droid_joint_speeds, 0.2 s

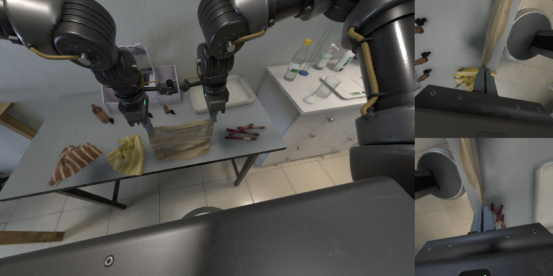R joints 119 14 -109 113 -69 22 97, 459 -98 187, 0 -1 -100, 100 1 0, 2. L joints 121 18 -112 116 -66 22 97, 458 129 187, 0 0 -100, -100 -1 0, 2. Torso joints 628. Base. Head -11 55. Camera 121 -14 562, 56 -11 -82, -19 -98 0

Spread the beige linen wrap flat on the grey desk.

[-0.18, -0.06, -0.16, -0.35, 0.03, -0.10, -0.31, 0.96, -0.19, -0.08, -0.14, -0.36, 0.02, -0.10, -0.30, 1.00, 0.000, 0.000, 0.000, 0.00, 0.00, 0.00]
